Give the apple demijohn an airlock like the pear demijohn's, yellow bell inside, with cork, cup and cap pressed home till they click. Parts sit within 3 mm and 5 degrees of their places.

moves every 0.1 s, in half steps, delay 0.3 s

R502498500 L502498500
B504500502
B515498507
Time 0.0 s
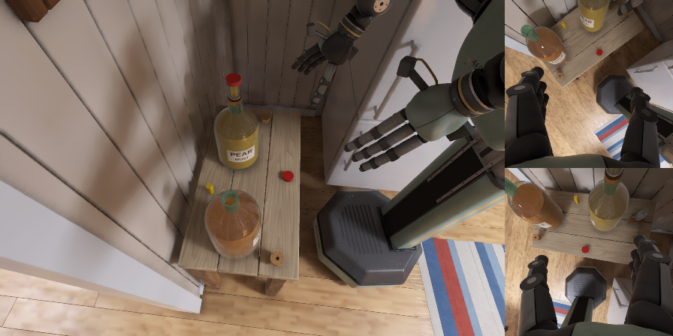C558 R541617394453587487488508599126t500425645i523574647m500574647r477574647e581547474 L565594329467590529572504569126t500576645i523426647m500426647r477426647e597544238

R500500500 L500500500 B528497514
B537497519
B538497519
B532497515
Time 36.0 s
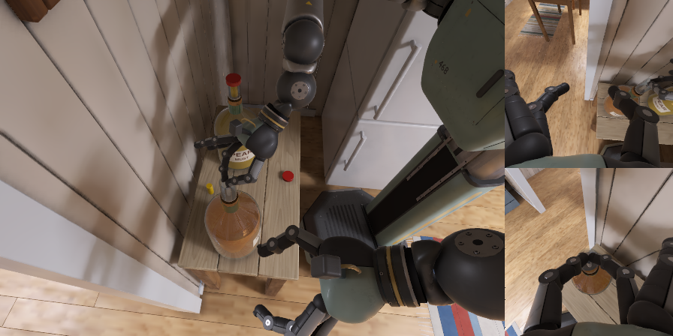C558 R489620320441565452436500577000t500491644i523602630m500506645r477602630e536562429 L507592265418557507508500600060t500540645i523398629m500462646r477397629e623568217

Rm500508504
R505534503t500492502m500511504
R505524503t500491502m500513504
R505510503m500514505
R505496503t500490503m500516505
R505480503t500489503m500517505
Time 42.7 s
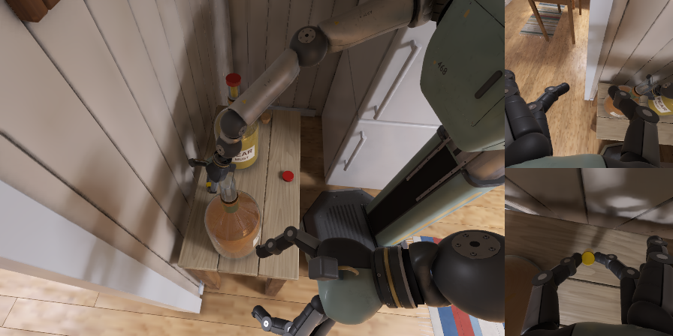C558 R464700361463593495487500599015t500482644i523588640m500514646r477589640e541599408 L507593265418557507508500600060t500540645i523398629m500462646r477397629e623568217

R529400481500488498500i500497501r500498501
R531398482500486498500i500497501m500485494r500496502
R534398484500484498500
R536398488500484500500i500496502r500497501
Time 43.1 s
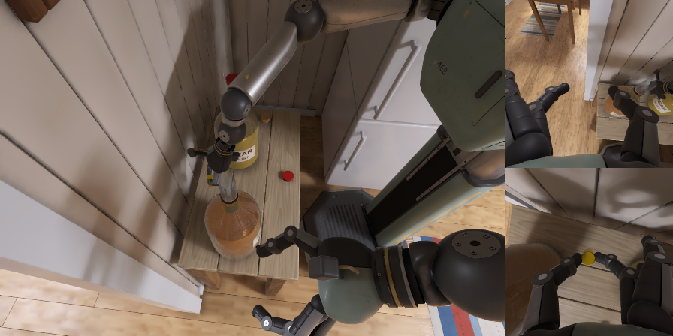C558 R468680357463593492479500598015t500482644i523583643m500515646r477585642e537587417 L507593265418557507508500600060t500540645i523398629m500462646r477397629e623568217

R536400488500484500500
R539400489500486498500r500497501
R538402487500486498500
R539400481500484500500
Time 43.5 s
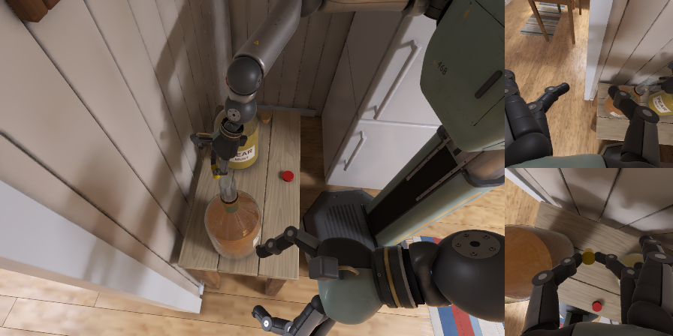C558 R476658353464592488468500595015t500482644i523580644m500515646r477581644e535574424 L507593265418557507508500600060t500540645i523398629m500462646r477397629e623568217

R540404475500484500500e507432493
R541408469500484498500e511420484
R541408458500484498500e517410471
R540412450500486500500e521414460
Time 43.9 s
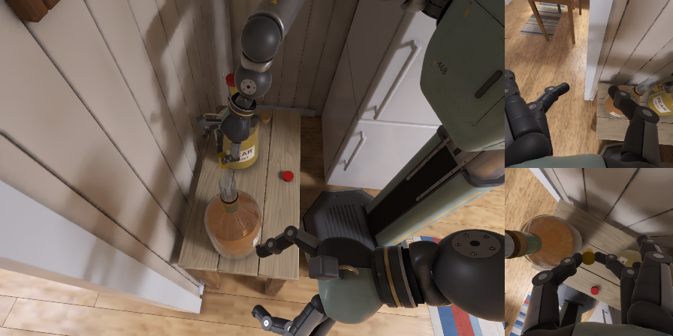C558 R484637349466592484457500590015t500482644i523578645m500515646r477579645e536563428 L507593265418557507508500600060t500540645i523398629m500462646r477397629e623568217

R537418447500488500500e522426453
R533430446500490498500e524438449
R528442449500492500500e520454450
R523454455500494500500
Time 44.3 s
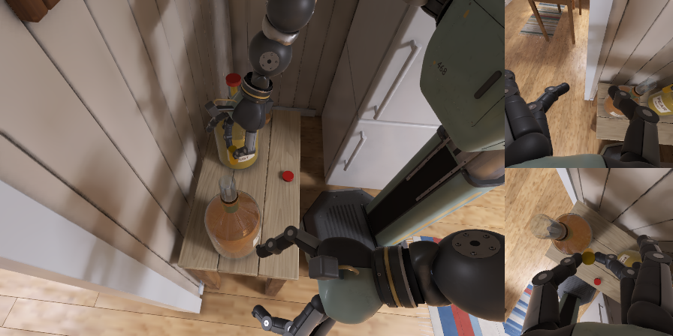C558 R491620340468593480448500586015t500482644i523578645m500515646r477579645e539544423 L507593265418557507508500600060t500540645i523398629m500462646r477397629e623568217

R517468467500496500500
R508484486
hold
R503498504
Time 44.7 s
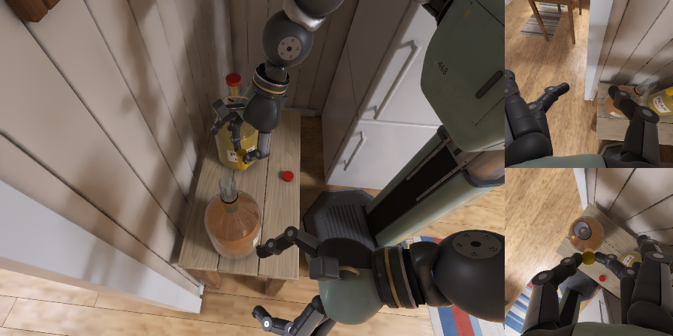C558 R498606328469593479443500582015t500482644i523578645m500515646r477579645e544533414 L507593265418557507508500600060t500540645i523398629m500462646r477397629e623568217

hold
hold
hold
hold
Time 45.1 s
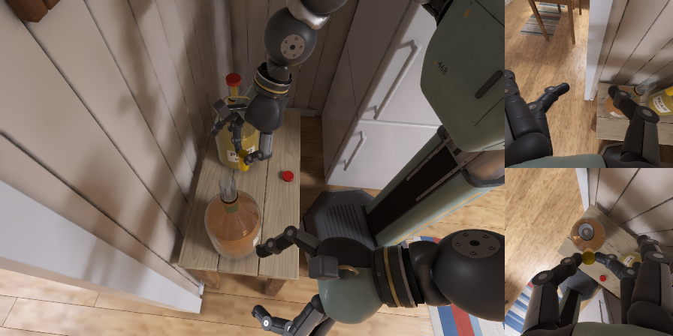C558 R498605327469593479443500582015t500482644i523578645m500515646r477579645e544532412 L507593265418557507508500600060t500540645i523398629m500462646r477397629e623568217

hold
R486498490
R470498477
R467498471
R469500473
R477502482
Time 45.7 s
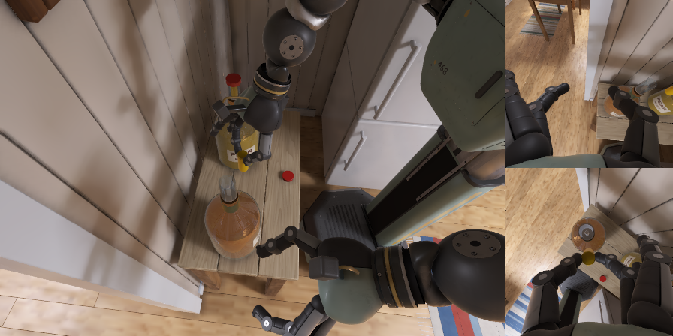C558 R497605326469593479442500582015t500482644i523578645m500515646r477579645e545533410 L507592265418557507508500600060t500540645i523398629m500462646r477397629e623568217

R486506490
R494510499
R500516502
R503520504
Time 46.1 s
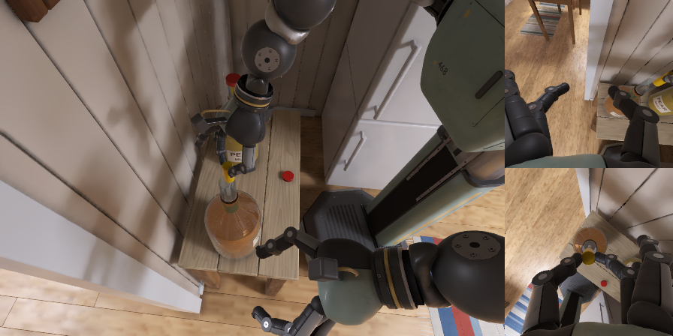C558 R490606320470593479442500582015t500482644i523578645m500515646r477579645e545534401 L507593265418557507508500600060t500540645i523398629m500462646r477397629e623568217

R502522502
R502520502
R505518503
R503516504
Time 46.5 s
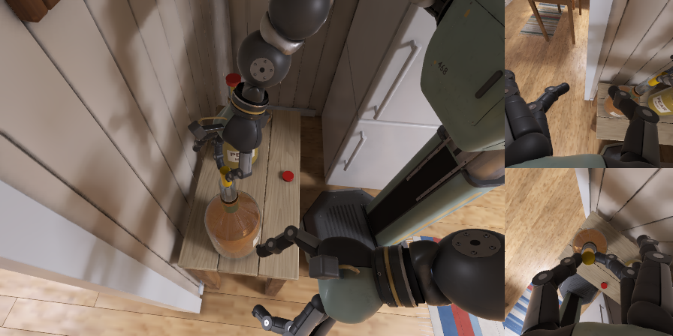C558 R489609319469593479443500582015t500482644i523578645m500515646r477579645e545536400 L507592265418557507508500600060t500540645i523398629m500462646r477397629e623568217

R503512504
R502506502
hold
hold
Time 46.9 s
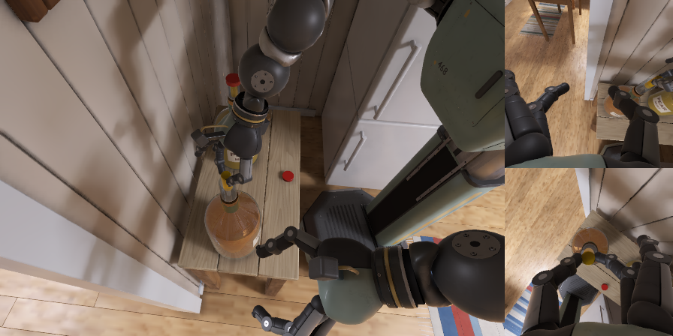C558 R489614319469593479443500582015t500482644i523578645m500515646r477579645e544539401 L507593265418557507508500600060t500540645i523398629m500462646r477397629e623568217

hold
R501498504
R499502504
R498508502
R500512502
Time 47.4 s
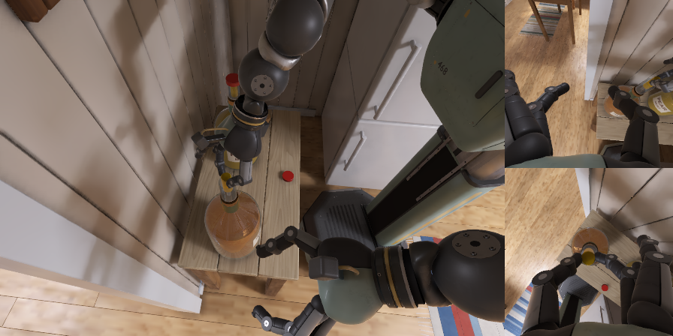C558 R489615319469593479443500582015t500482644i523578645m500515646r477579645e543539401 L507593265418557507508500600060t500540645i523398629m500462646r477397629e623568217

R502512502
R503510504t500508498m500489496
Rt500503499m500496499
R503502504t500499500m500501500
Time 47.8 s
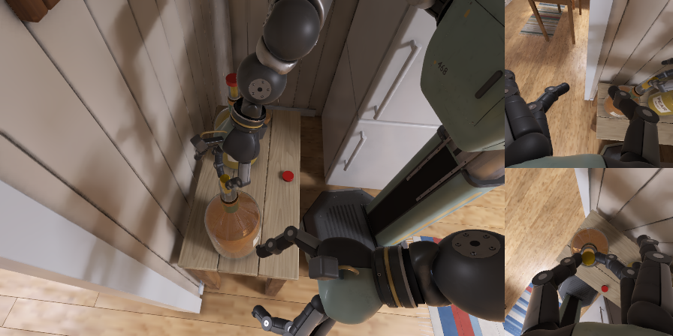C558 R488617319469593479443500582015t500482644i523578645m500515646r477579645e543540400 L507593265418557507508500600060t500540645i523398629m500462646r477397629e623568217

hold
Rt500499500m500501500
Rm500502500
Rt500498499m500504500
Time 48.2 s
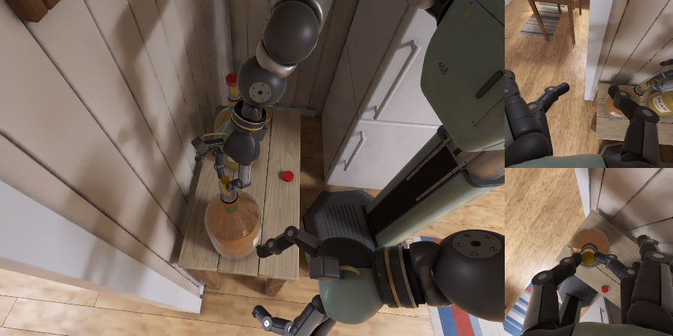C558 R488618318469593479443500582017t500480645i523578645m500515646r477579645e543541400 L507593265418557507508500600060t500540645i523398629m500462646r477397629e623568217

Rt500495500i500508496m500509501r500508496
Rt500494499i500514492m500511501r500514492
Rt500495500i500517489m500512502r500514492
Rt500498500i500516489m500513502r500513491
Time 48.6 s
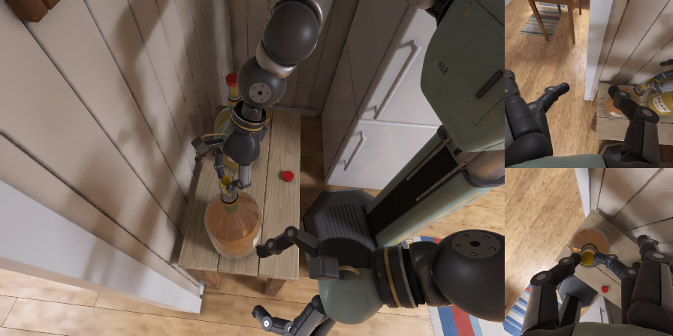C558 R488618318469593479443500582019t500479645i523578645m500516645r477579645e543541400 L507593265418557507508500600060t500540645i523398629m500462646r477397629e623568217

Rt500500501i500512492m500513503r500511492
Rm500512503r500509493
Ri500505496m500500501
Rt500501500m500495499r500504497
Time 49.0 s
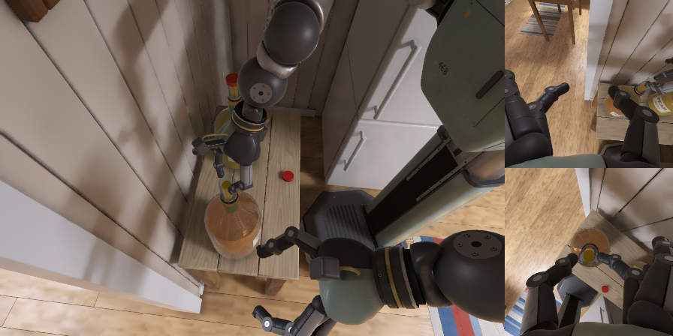C558 R488618318469593479442500582028t500474644i523593636m500520645r477592637e543541400 L507593265418557507508500600060t500540645i523398629m500462646r477397629e623568217

Rm500494499
Rm500496499
R505494505
R516478509498498500500
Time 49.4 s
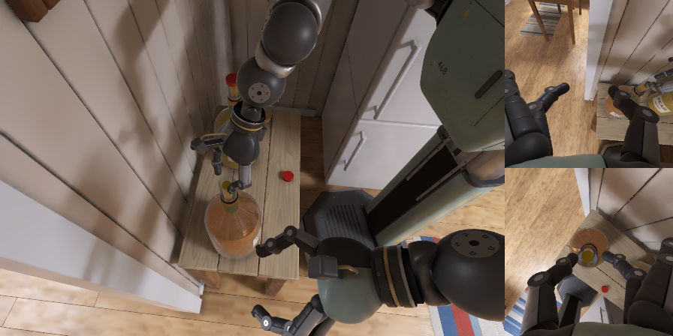C558 R488618319469593479443500582035t500474645i523602630m500527647r477602629e543541400 L507593265418557507508500600060t500540645i523398629m500462646r477397629e623568217

R529466517t500498500m500501500
R551486536t500494500m500505500
R570514553500502500500t500491500m500508500
R578536562500508502500t500489500m500511500
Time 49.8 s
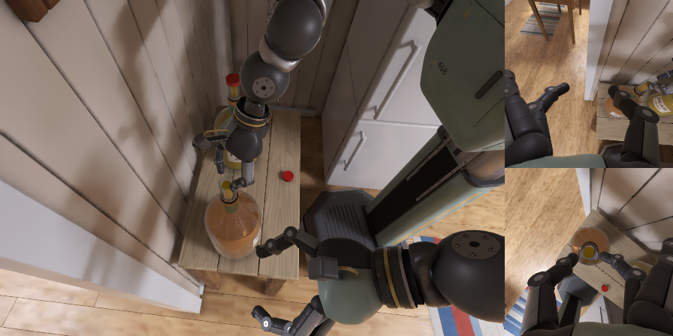C558 R490615319469593478442500581032t500475645i523602629m500524646r477603629e543540402 L506593265418557507508500600060t500540645i523398629m500462646r477397629e623568217

R574548562498512502500t500488500m500512500
R567558561499512504500t500489500m500511500
R564566562499514504500m500507500
R557570561499516504500
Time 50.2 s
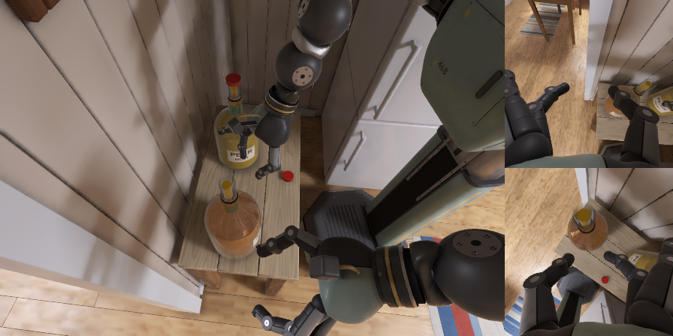C558 R504620330467592479445500584048t500466645i523602629m500533647r477603629e541539415 L507592265418557507508500600060t500540645i523398629m500462646r477397629e623568217

R549574561499516504500
R543580560499516504500
R537584561499518504500
R534586557497518507500
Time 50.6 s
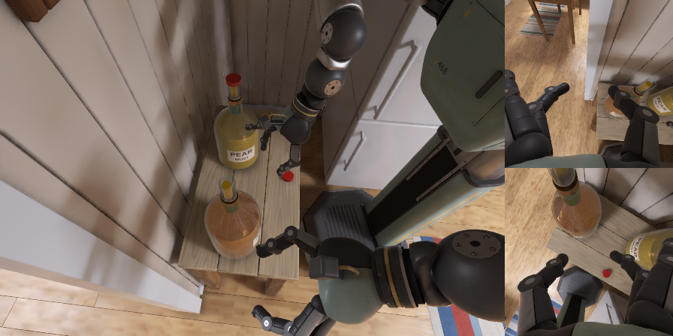C558 R517634343462590481455499589065t500458645i523602629m500541647r477603629e539544425 L507593265418557507508500600060t500540645i523398629m500462646r477397629e623568217

R532588553497518507500e491550495
R529590552499518506500e490556492
R529590550499518506500e492564491
R533592549499518506500
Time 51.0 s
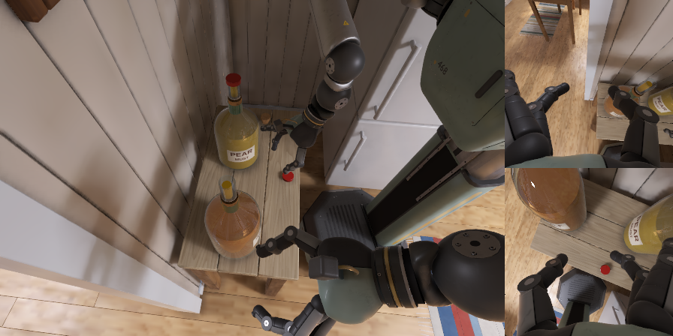C558 R524653356456588485467499594066t500457645i523602629m500541647r477603629e537554429 L507593265418557507508500600060t500540645i523398629m500462646r477397629e623568217

R535594549499518506500
R536588543497516507500
R539588540497514505500
R541584538499512504500
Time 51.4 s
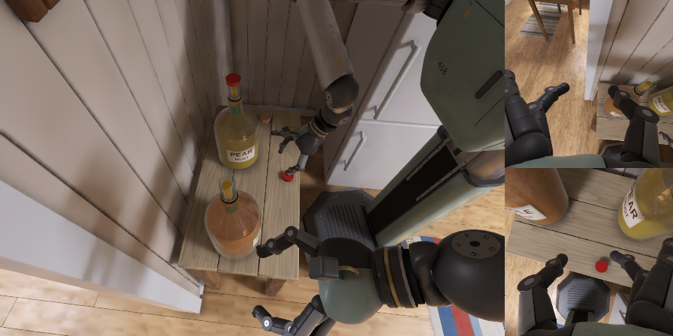C558 R530673366450586491480499598066t500457645i523602629m500541647r477603629e535568427 L507593265418557507508500600060t500540645i523398629m500462646r477397629e623568217

R542574531499510504500
R539560524498508502500
R533544517500506502500
R520524509
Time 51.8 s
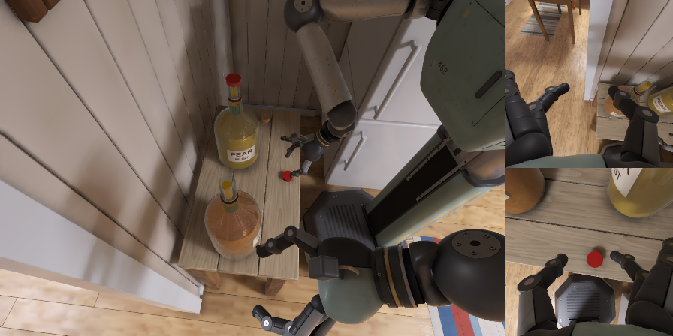C558 R538692375447584495490500600066t500457645i523602629m500541647r477603629e536585424 L507593265418557507508500600060t500540645i523398629m500462646r477397629e623568217

R507506505
hold
hold
hold
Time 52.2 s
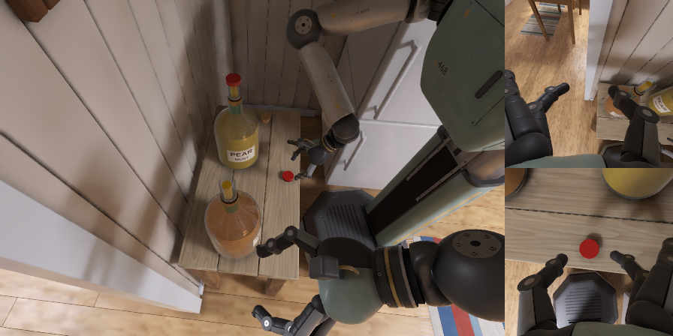C558 R544701377445584497494500600066t500457645i523602629m500541647r477603629e539596422 L507593265418557507508500600060t500540645i523398629m500462646r477397629e623568217

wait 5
R500500500
hold
hold
hold
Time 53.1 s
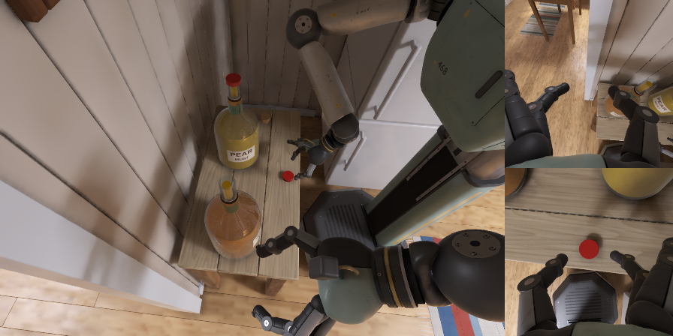C558 R544700377445584497494500600066t500457645i523602629m500541647r477603629e539596422 L507593265418557507508500600060t500540645i523398629m500462646r477397629e623568217

R500514502t500501500m500498500e502510512
R496532501t500505499i500498502m500493499r500499501e508524525
R494542501t500501500i500500499m500499500r500499500e511530529
R492542499498500500500t500504500m500497500e508522523
R490538500t500504500i500499500m500494500e508516521
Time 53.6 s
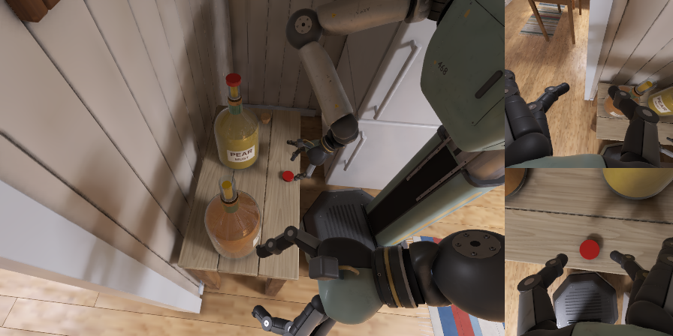C558 R543702377445584497494500600066t500457645i523602629m500541647r477603629e539596423 L507593265418557507508500600060t500540645i523398629m500462646r477397629e623568217

R488530500t500501500i500502498m500499500r500503498e507512517
R492524499t500504500m500497500e504510511
R494516499m500497500e503506506
R496508501t500507499i500502498m500490499r500499500e500500502
